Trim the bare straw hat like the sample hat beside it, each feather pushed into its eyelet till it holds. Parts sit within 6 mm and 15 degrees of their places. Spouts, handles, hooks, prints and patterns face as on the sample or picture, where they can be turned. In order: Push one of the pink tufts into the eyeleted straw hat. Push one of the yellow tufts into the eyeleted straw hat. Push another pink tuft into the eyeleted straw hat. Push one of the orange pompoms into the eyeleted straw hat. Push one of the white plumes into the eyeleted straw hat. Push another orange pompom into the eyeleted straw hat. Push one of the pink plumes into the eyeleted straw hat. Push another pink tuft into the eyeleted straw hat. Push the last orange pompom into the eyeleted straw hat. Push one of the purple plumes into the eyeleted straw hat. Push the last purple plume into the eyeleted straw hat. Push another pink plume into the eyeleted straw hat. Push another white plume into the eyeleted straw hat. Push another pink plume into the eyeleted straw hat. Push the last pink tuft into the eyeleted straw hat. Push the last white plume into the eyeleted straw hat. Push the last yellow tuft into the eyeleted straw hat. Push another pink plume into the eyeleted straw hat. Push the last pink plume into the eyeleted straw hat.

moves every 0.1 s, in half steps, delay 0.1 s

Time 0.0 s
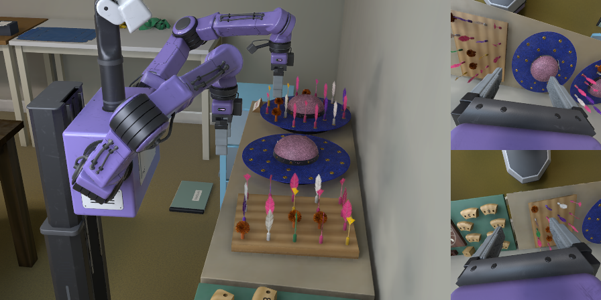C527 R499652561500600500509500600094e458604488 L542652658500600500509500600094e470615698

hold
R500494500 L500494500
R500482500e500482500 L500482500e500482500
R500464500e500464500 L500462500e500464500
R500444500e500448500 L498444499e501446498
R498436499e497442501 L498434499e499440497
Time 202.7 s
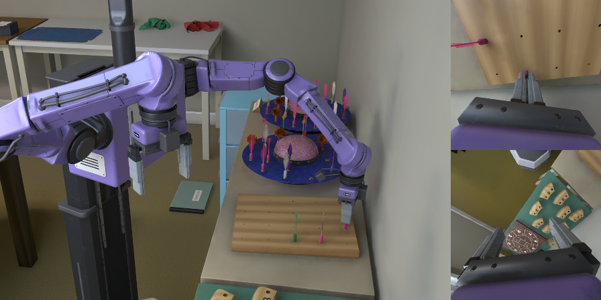C527 R469632478500600500580500561094e389604476 L589723581500600500539500592006e541631641

L501418556500486500500e495452567
L502426591502474501500e488450590
L503436617501464503500e482456603
L502440628501460503500e475466611
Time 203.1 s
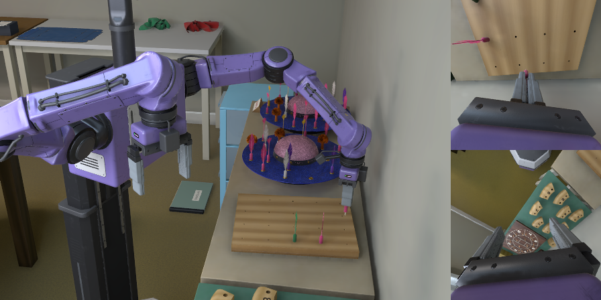C527 R469632478500600500580500561094e389604476 L589710590501600500531500595006e540624653

L503442633501458503500
L503442633500458500500
L503444633500458500500
L503444633502458501500
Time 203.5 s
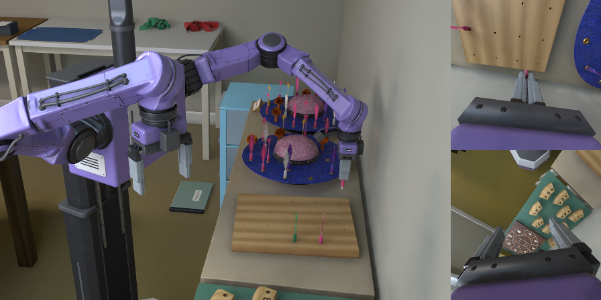C527 R469632478500600500580500561094e389604476 L590701611501600500508500600006e534619672

L503444633501458503500e453502591
L503442633501458503500e450510588
L503442633502458501500e449522583
L504446635502458501500e448526576
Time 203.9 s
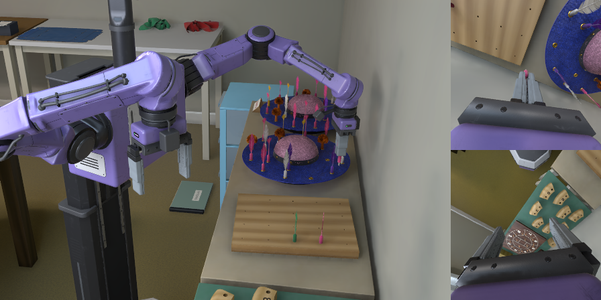C527 R469632478500600500580500561094e389604476 L591691633500600499485501599006e526620687

L503458637502458501500e449532568
L504476640502458501500
L503508637502458501500
L504538631502458501500
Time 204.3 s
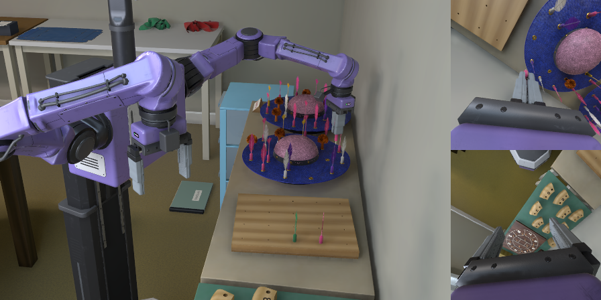C527 R469632478500600500580500561094e389604476 L592684655500600499462501593006e518626698

L504570620502462501500
L502588608502466501500
L502594581502476501500
L501588552500484500500
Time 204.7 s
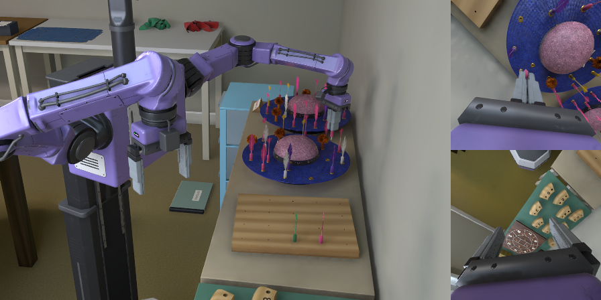C527 R469632479500600500580500561094e389604476 L592695674500600500444500583006e513634702

L500572526
L500552511501496498500
L501530503
hold
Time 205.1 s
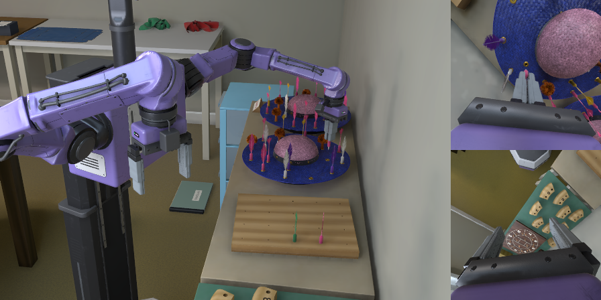C527 R469632478500600500580500561094e389604476 L593707679500600500440500580006e514635702

hold
hold
hold
L498514499
L498530499
